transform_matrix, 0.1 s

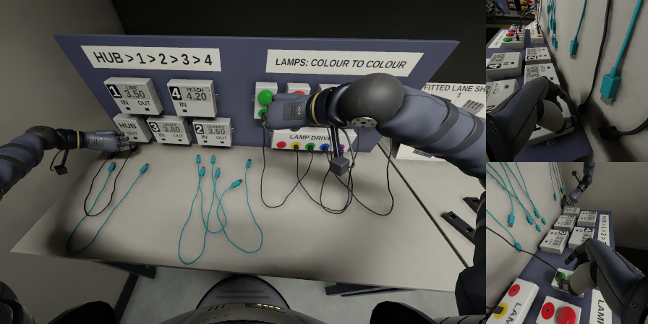R 496 -91 1064, 74 -6 -67, 7 100 -1, 18, tips 15 24 124, 15 70 125, 7 44 74, -10 40 66, -21 39 59. L 632 485 865, 74 -9 -67, 12 99 0, 18, tips 15 -23 124, 15 -70 125, 7 -43 74, -10 -40 66, -22 -39 59. Base. Head 0 48. Camera 129 0 1323, 67 0 -74, 0 -100 0
right matrix: -0.669 0.071 0.740 0.496 0.044 0.997 -0.056 -0.091 -0.742 -0.005 -0.670 1.064; gripper: 0.018; thumb: 0.015 0.024 0.124; index: 0.015 0.070 0.125; middle: 0.007 0.044 0.074; ring: -0.010 0.040 0.066; little: -0.021 0.039 0.059
left matrix: -0.663 0.122 0.739 0.632 0.083 0.993 -0.089 0.485 -0.744 0.002 -0.668 0.865; gripper: 0.018; thumb: 0.015 -0.023 0.124; index: 0.015 -0.070 0.125; middle: 0.007 -0.043 0.074; ring: -0.010 -0.040 0.066; little: -0.022 -0.039 0.059
base: 0.000 0.000 0.000
head: 0.001 0.838

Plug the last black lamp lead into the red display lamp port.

right matrix: -0.669 0.072 0.740 0.496 0.044 0.997 -0.056 -0.091 -0.742 -0.005 -0.670 1.064; gripper: 0.019; thumb: 0.015 0.023 0.124; index: 0.015 0.070 0.126; middle: 0.006 0.044 0.074
left matrix: -0.663 0.120 0.739 0.637 0.082 0.993 -0.088 0.485 -0.744 0.002 -0.668 0.859; thumb: 0.015 -0.024 0.124; index: 0.015 -0.069 0.125; middle: 0.006 -0.043 0.073; little: -0.021 -0.039 0.059
